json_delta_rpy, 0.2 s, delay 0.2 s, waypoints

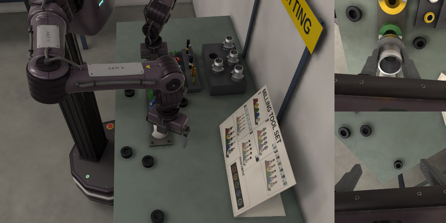R 454 -359 310, -1 0 -100, 98 -20 -1, 110. L 293 49 211, 0 1 -100, 95 31 0, 40. Base. Camera 605 -936 1174, -16 61 -78, 97 25 -1

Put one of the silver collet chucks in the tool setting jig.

{"right": {"position": {"x": -0.3, "y": 0.1, "z": -0.3}, "rotation": {"roll": -0.1, "pitch": -0.1, "yaw": -0.1}}, "left": {"position": {"x": 0.0, "y": 0.0, "z": -20.0}, "rotation": {"roll": -0.4, "pitch": 0.1, "yaw": -0.6}, "grip": 0.26}, "base": {"forward": -0.4, "left": -0.2, "turn_left": 0.0}}
